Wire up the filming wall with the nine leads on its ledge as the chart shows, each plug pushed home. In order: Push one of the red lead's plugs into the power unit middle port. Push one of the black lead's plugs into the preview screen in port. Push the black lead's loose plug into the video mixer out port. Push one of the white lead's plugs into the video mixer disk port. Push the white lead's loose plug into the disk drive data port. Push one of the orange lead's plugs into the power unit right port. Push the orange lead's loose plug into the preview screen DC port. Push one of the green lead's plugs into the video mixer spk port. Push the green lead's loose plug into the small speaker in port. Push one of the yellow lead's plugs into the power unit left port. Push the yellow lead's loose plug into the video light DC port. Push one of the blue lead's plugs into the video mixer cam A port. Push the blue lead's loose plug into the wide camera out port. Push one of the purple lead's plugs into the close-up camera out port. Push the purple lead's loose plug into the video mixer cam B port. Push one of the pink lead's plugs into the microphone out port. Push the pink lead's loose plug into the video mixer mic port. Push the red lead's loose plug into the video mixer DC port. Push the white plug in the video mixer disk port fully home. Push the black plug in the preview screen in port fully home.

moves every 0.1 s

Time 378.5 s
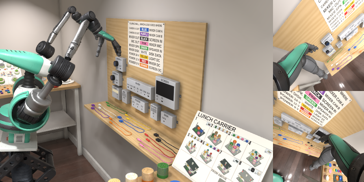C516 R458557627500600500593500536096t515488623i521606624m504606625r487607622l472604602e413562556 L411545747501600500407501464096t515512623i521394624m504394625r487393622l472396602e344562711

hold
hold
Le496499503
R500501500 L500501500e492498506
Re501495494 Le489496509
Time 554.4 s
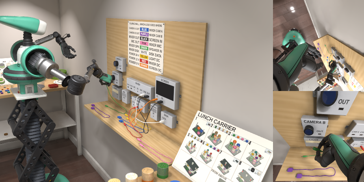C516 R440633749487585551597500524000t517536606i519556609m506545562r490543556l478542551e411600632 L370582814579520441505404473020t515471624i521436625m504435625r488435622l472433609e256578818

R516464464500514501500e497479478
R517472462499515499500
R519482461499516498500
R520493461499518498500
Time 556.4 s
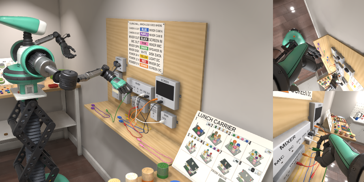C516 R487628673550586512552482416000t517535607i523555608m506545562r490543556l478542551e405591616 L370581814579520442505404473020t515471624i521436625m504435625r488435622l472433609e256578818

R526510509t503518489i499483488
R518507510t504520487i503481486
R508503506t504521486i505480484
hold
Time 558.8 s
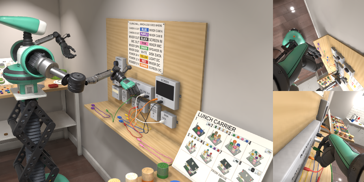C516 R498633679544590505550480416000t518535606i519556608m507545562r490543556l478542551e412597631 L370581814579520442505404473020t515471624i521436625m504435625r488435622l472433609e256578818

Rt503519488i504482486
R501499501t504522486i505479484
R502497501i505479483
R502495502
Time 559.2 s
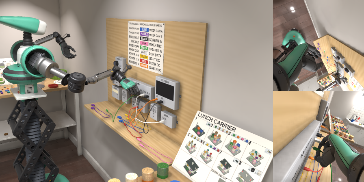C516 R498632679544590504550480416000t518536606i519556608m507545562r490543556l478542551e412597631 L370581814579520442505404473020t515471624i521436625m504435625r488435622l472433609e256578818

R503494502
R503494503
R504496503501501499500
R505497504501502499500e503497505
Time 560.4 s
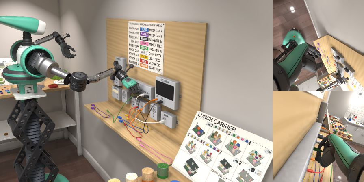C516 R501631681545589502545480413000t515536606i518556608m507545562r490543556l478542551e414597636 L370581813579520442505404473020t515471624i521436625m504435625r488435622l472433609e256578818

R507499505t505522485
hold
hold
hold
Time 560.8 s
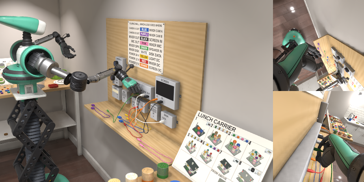C516 R501631681545589503545480413000t514536606i518556609m507545562r490543556l478542551e415597636 L369581813579520442505404473020t515471624i521436625m504435625r488435622l472433609e256578818

R504499503500497500500
R502500501500494501500
R499500500499492502500
R497500500499493501500
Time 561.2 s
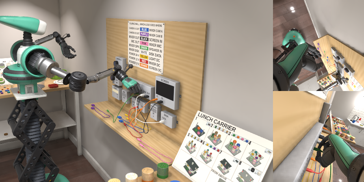C516 R501631681544590505551480417000t515536606i518556609m507545562r490543556l478542551e414596633 L370581814579520442505404473020t515471624i521436625m504435625r488435622l472433609e256578818

R497500500500495501500
hold
hold
hold
R499499500
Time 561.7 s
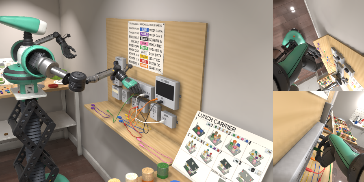C516 R501631681543590507555480419000t516536606i518556609m507545562r490543556l478542551e413596631 L370582814579520442505404473020t515471624i521436625m504435625r488435622l472433609e256578818

hold
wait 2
R498499500t502514492i503485491
R497499500t500503499i500497499
Rt500499500i500501500
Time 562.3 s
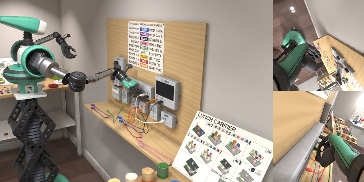C516 R501631681543590507555480419000t516536606i519556609m507545562r490543556l478542551e413596631 L370582814579520442505404473020t515471624i521436625m504435625r488435622l472433609e256578818

Rt500498500
Rt500498499i500502499
Rt500497500i500502499
Rt500494500i499508499m500499503r500498502l500499502
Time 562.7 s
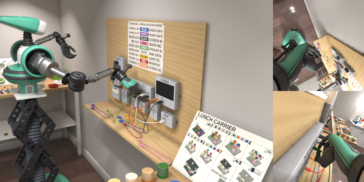C516 R500631681543590507555480419004t516533606i518559609m507545562r490543556l478542551e413596631 L370581814579520442505404473020t515471624i521436625m504435625r488435622l472433609e256578818

Rt500496500i499506499m500498507r500499503l500499503
Rt501498500m500498508r500498507l501498506
Rm500500506r500500505l500500504
Ri500499500m500501505r500499502l500500502
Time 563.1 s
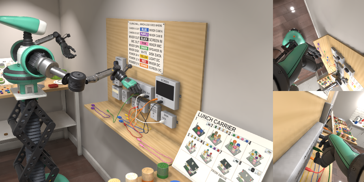C516 R500631681543590507555480419010t517529606i517565608m507543571r490541562l478540556e413596631 L370582814579520442505404473020t515471624i521436625m504435625r488435622l472433609e256578818

Rr500500502l500500502
hold
hold
R497498500r500500502l500500501
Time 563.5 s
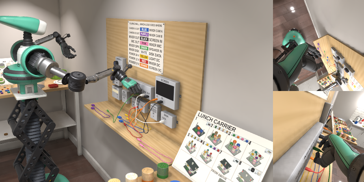C516 R500631681543590507555480419010t517529606i518564608m507544574r490541564l478540558e413596631 L370581814579520442505404473020t515471624i521436625m504435625r488435622l472433609e256578818

R492492498
R488487495500498500500r500499501l501500501
R485487492501492500500r500499501
R483489492502487500500
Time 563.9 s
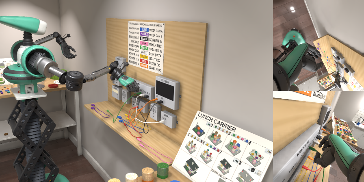C516 R496627679542590510559481422010t517529606i518564608m507544574r490540566l479540559e410593625 L370582814579520442505404473020t515471624i521436625m504435625r488435622l472433609e256578818

R483490491503485500500m500500501l500499501
R484490492503484501500
R484490492503484501500
R484491493503485501500
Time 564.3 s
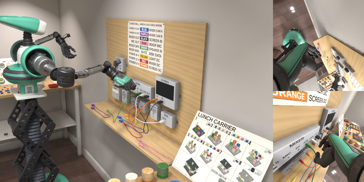C516 R488622676538590524577484438010t517529606i518564608m507544574r490540566l479539560e402584611 L370581814579520442505404473020t515471624i521436625m504435625r488435622l472433609e256578818

R485492492502485501500
R486494492502485501500
R487496491503486501500
R489499491502487501500
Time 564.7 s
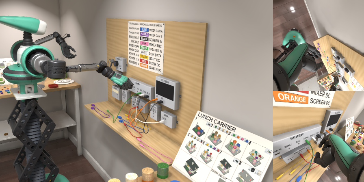C516 R482620673531589534588487455010t517529606i518564608m507544574r490540566l479539560e393572602 L370581814579520442505404473020t515471624i521436625m504435625r488435622l472433609e256578818

R491501490502488501500
R492503490502489501500
R493505490502490501500
R494504492501491501500
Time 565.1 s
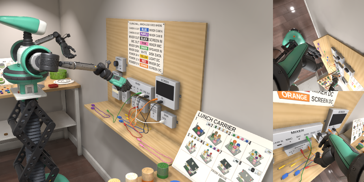C516 R478622669524588540594489469010t517529606i518564608m507544574r490540566l479539560e386563598 L370581814579520442505404473020t515471624i521436625m504435625r488435622l472433609e256578818

R497502495
hold
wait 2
R500500500
B500498501
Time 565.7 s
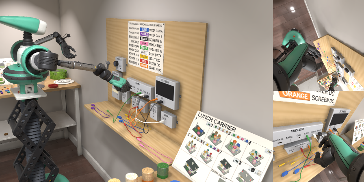C516 R478622668522589541595490471010t517529606i518564608m507544574r490540566l479539560e384561597 L370582814579520442505404473020t515471624i521436625m504435625r488435622l472433609e256578818

B499493501
B496484500
B493475500
B491466500
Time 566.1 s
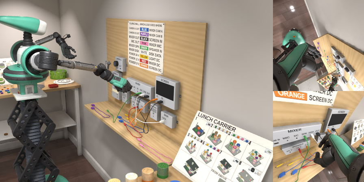C516 R480622664522589540595489471010t517529606i518564608m507544574r490540566l479539560e387561591 L372582809579520442505404474020t515471624i521436625m504435625r488435622l472433609e258578812

B490461500
B489458500
B489457500
B490458500
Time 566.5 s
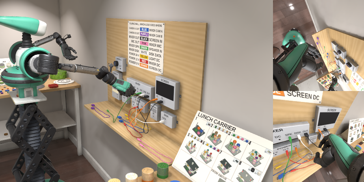C516 R485622647522588541595490471010t517529606i518564608m507544574r490540566l479539560e392561574 L377581792579520442505404473020t515471624i521436625m504435625r488435622l472433609e263578795

B491463500
B492469500
B494477500
B497487500
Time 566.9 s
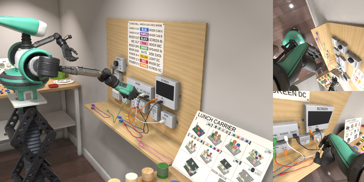C516 R490622632522588541595490471010t517529606i518564608m507544574r490540566l479539560e396561561 L382581778579520442505404473020t515471624i521436625m504435625r488435622l472433609e267578782

hold
hold
hold
hold
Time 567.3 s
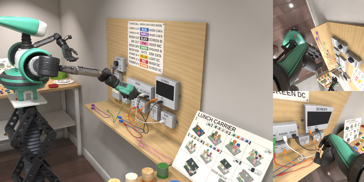C516 R490622632522589541595489471010t517529606i518564608m507544574r490540566l479539560e397561560 L382582777579520442505404474020t515471624i521436625m504435625r488435622l472433609e268578781

hold
hold
hold
hold
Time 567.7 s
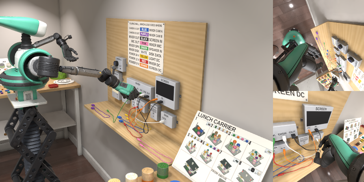C516 R490622631522588541595490471010t517529606i518564608m507544574r490540566l479539560e397561560 L382581776579520442505404473020t515471624i521436625m504435625r488435622l472433609e268578781

hold
hold
R494506514500498500500
R488512529501495501500
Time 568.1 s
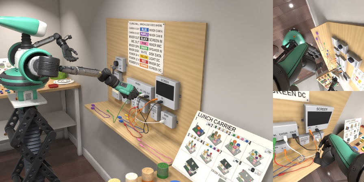C516 R489623633522589541596489472010t517529606i518564608m507544574r490540566l479539560e397562560 L382581777579520442505404473020t515471624i521436625m504435625r488435622l472433609e268578781

R484516541501494501500
R482518547501493501500
R480519550501492501500
R480519549501492501500
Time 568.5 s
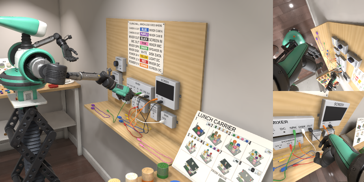C516 R481630652516588544598492482010t517529606i518564608m507544574r490540566l479539560e404571564 L382582777579520442505404473020t515471624i521436625m504435625r488435622l472433609e268578781

R480519548501492501500
R480519548501492501500
R480519549501493501500
R480519549501493501500
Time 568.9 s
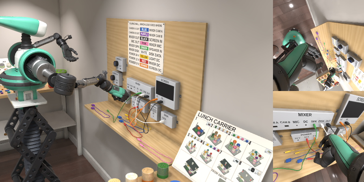C516 R473637670510588547599493492010t517529606i518564608m507544574r490540566l479539560e412586572 L382581776579520442505404473020t515471624i521436625m504435625r488435622l472433609e268578781

R480520549502492501500
R480520549502492501500e513531530
R480519549501493501500e513529532
R480518549501493501500
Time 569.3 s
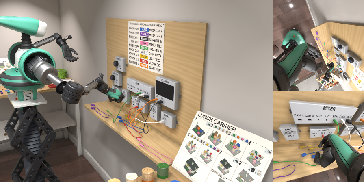C516 R463646693502587549600495504010t517529606i518564608m507544574r490540566l479539560e418600585 L382581777579520442505404473020t515471624i521436625m504435625r488435622l472433609e268578781

R480519549501492501500
R481519548501492501500
R481519548501493501500
R480519548501493501500e503519539
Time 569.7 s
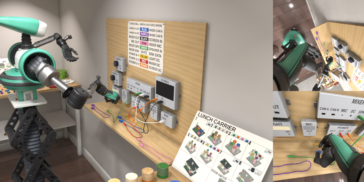C516 R453655714495587550599497515010t517529606i518564608m507544574r490540566l479539560e420612601 L382581777579520442505404473020t515471624i521436625m504435625r488435622l472433609e268578781

R480518549501493501500
R480519548501492501500
R481521547501492501500
R484523543501493501500
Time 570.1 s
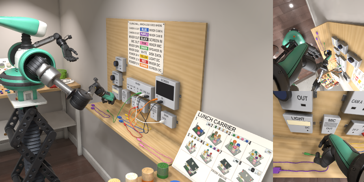C516 R444663734488586550596498527010t517529606i518564608m507544574r490540566l479539560e419619618 L382582777579520442505404473020t515471624i521436625m504435625r488435622l472433609e268578781

R490528532501494501500e495508529
R496532520500494501500
R501532509500495501500
R503528503501496501500
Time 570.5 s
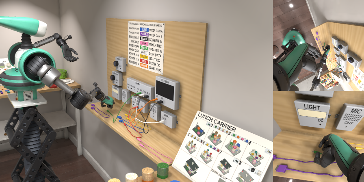C516 R441676745482586548594500535010t517529606i518564608m507544574r490540566l479539560e417622628 L382582777579520442505404473020t515471624i521436625m504435625r488435622l472433609e268578781

R504517499501498500500
R502506499
hold
hold
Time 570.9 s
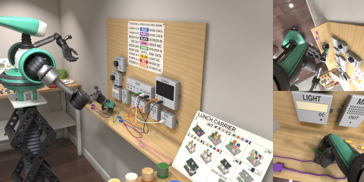C516 R442680745481585549593500537010t517529606i518564608m507544574r490540566l479539560e416622629 L382581777579520442505404473020t515471624i521436625m504435625r488435622l472433609e268578781

R501507499
R502514499
R501514499500500501500
R501510500
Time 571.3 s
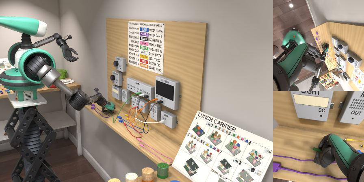C516 R442684744480585549593500537010t517529606i518564608m507544574r490540566l479539560e415624629 L382582777579520442505404473020t515471624i521436625m504435625r488435622l472433609e268578781

R500506500
hold
hold
Rt500500501
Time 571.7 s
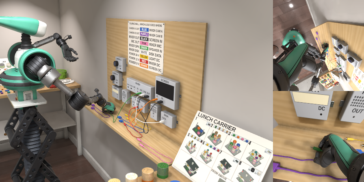C516 R442685744480585549593500537009t518529606i518564607m507544574r490540566l479539560e414624630 L382581777579520442505404473020t515471624i521436625m504435625r488435622l472433609e268578781

Rt499503501i500498501
Rt500505500i501495500
R500503500
Ri501495500
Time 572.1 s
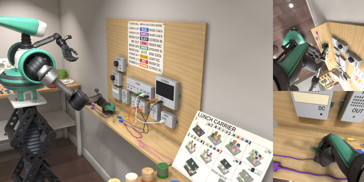C516 R442685744480585549593501537005t518532606i518560608m507544574r490540566l479539560e414624630 L382581776579520442505404473020t515471624i521436625m504435625r488435622l472433609e268578781

Ri500495500
Rt499503500i500495500
R500503500t499502498i500496498
Rt501513494i503488493m500500497r500500498l500501498
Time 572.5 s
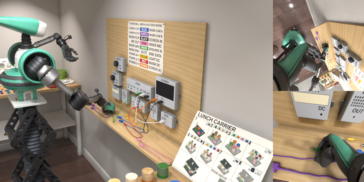C516 R442685745480585549593500537001t518533606i519556607m507544574r490540566l479539560e414624630 L382581777579520442505404473020t515471624i521436625m504435625r488435622l472433609e268578781

R500502499t502521488i504481487r500500497l501500497
R500493499t503523486i505480485m500500497l501500497
R500482500t503523485i505479485m500500497r500500497l501501497e507492496
R500472501t502522486i505480486m500500497r500500497l501500497
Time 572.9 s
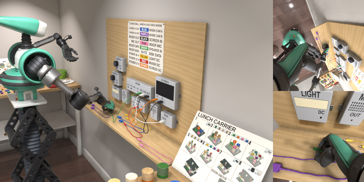C516 R442681745480585549593500537000t519535606i519555608m507544570r491540562l479540556e415623629 L382581777579520442505404473020t515471624i521436625m504435625r488435622l472433609e268578781

R500470500t502517490i504483489m500500497r500500497l500500498
R499481500t501513493i503487492m500500497r500500497l500500498
R500492500t500511494i502489494m500500497l500500498
Rm500500497r499501497l500501498
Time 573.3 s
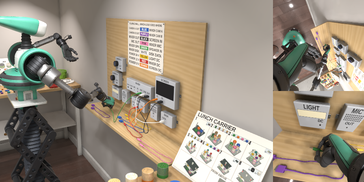C516 R442674744480585549593500537000t518535606i519556608m507544567r491540559l479540553e418620628 L382581777579520442505404473020t515471624i521436625m504435625r488435622l472433609e268578781

Rm500500497l500501498
hold
Rt502511493i499489493m500501498r500501499l500501499
hold
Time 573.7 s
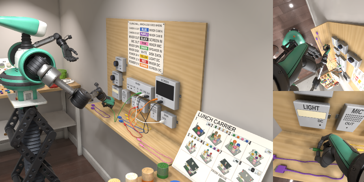C516 R442674744480585549593501537000t517535607i521555608m507544563r490541557l479541551e418620628 L382582777579520442505404473020t515471624i521436625m504435625r488435622l472433609e268578781

R498490493
R495477484499501500500r500502499
R496468472499504501500t502512494
R498467462499508502500t503515492i503487492e506488464
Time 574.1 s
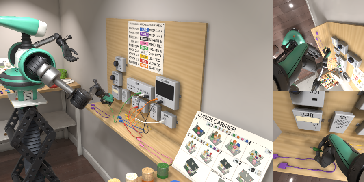C516 R441664736482585549594501533000t518535606i519555608m507545563r490543556l478541551e419618621 L382582777579520442505404473020t515471624i521436625m504435625r488435622l472433609e268578781

R503472453499511502500t503517490i503485490e504487460
R507480449499514503500t503519488i504483488e500487459
R511488447498516504500t503521487i505481487
R514492446498517504500t503523485i505479485
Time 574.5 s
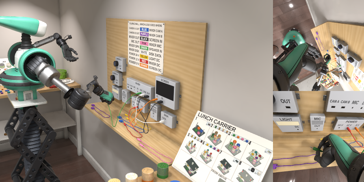C516 R445657715489586550599506512000t519535606i519555608m507545563r490543556l478541551e420613604 L382581777579520442505404473020t515471624i521436625m504435625r488435622l472433609e268578781

R515495446498517505500i505479484
R515495445499518505500t503523484
R515495445499518504500e493478464
R515495445499518504500e493474466
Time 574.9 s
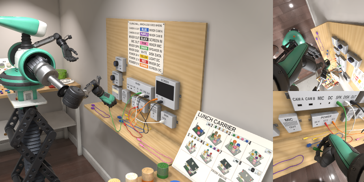C516 R453655692497586551598511486000t519535606i519555608m507545563r490543556l478541551e417606588 L382582777579520442505404473020t515471624i521436625m504435625r488435622l472433609e268578781

R516495446500518505500e491472468
R516495446500518505500
R515495445500518504500
R514495445500518504500
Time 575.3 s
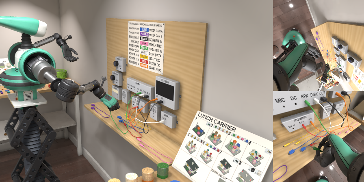C516 R460652669505586551590518461000t519536606i519555608m507545563r490543556l478541551e413593575 L382581777579520442505404473020t515471624i521436625m504435625r488435622l472433609e268578781

R515495446501517504500
R515495447501517504500t502520487i504481486
R515495446501518505500t502518489i504483488l500501499
R516494446502518504500t501514492i503486491m500501498r499501499
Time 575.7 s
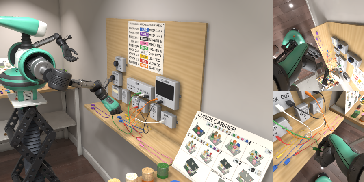C516 R466651649512586550578523442000t519536606i519555608m507545563r490543556l478542551e407578566 L382581777579520442505404473020t515471624i521436625m504435625r488435622l472433609e268578781

R518495454502517504500t501510495i502490494m500501499
R522497466502516504500
R526499482502515503500t501512493i502489493
R529502496501514502500t501511494m500499501
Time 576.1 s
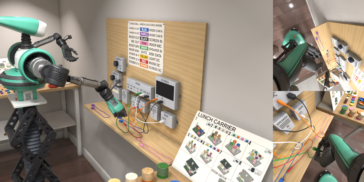C516 R477650634520585549559529425001t519535606i520555608m507546562r489544555l478542550e405572564 L382581777579520442505404473020t515471624i521436625m504435625r488435622l472433609e268578781

R530503507501512502500t501512493
R530503511501511502500t501513493i501488492l500499501
R530503513502510502500t501511494i501490494
R529504513502510501500i501489493e517530524
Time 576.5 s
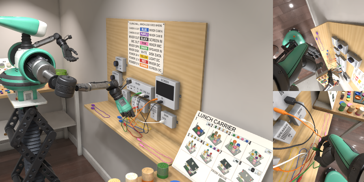C516 R489651639524584548547533418000t519535606i520555608m507545562r489544555l477542551e412587572 L382582777579520442505404473020t515471624i521436625m504435625r488435622l472433609e268578781

R529506512501508500500t501512494l501500500e517524526
R530508510501506500500t501515492i503486491
R531511508t501517490i504484489
R531514507t501520488i504482487
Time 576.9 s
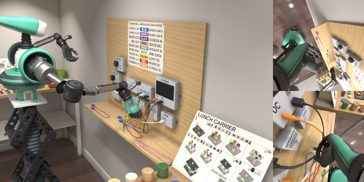C516 R501655643527584547540535415000t519535606i519555608m507545562r489544555l478542551e418597583 L382581777579520442505404473020t515471624i521436625m504435625r488435622l472433609e268578781

R530514506t502522486i505480485
R527512505t502524484i505478483
R518508503
hold
